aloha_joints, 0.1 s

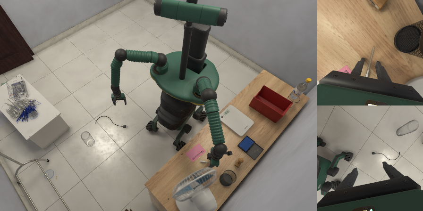R joints 44 63 12 104 -41 17 -39, 393 -415 222, -1 0 -100, 64 -77 0, 88. L joints 28 46 -19 72 15 65 70, 478 535 494, 0 0 -100, 88 47 0, 40. Torso joints 483. Base. Camera 1018 520 1918, -41 -32 -85, -60 80 -1
[0.490, 0.796, -0.333, 1.251, 0.268, 1.136, 1.219, 0.37, 0.764, 1.102, 0.215, 1.820, -0.710, 0.303, -0.673, 0.80, 0.483, 0.000, 0.000, 0.000]

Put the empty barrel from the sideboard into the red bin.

[0.490, 0.797, -0.335, 1.249, 0.269, 1.139, 1.227, 0.00, 0.764, 1.102, 0.215, 1.820, -0.710, 0.303, -0.673, 0.80, 0.483, 0.000, 0.000, 0.000]
